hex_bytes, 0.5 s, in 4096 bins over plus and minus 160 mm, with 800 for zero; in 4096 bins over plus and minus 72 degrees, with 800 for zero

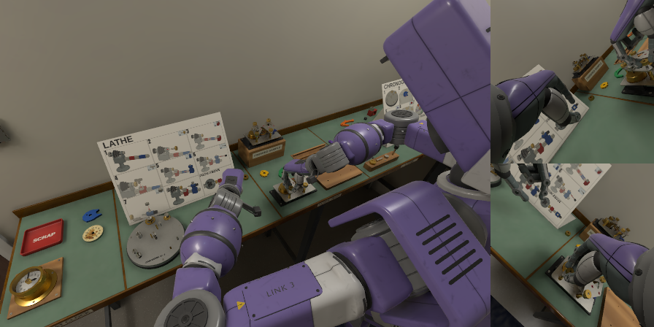R 165 624 573, 0 100 0, -66 0 75, 10, tips 15 33 125, 24 58 125, 6 59 125, -11 43 55. L -28 592 538, -2 89 45, -9 44 -89, 11, tips 15 -28 124, 16 -66 125, 7 -44 74, -10 -40 66. Base. Camera 713, 0 67 74, 100 0 0

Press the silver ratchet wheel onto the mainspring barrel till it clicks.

7F880D84F800800800FFF800800800800800800800800800800800800800800800800800800E19800800800800800800800800800800800800800800800
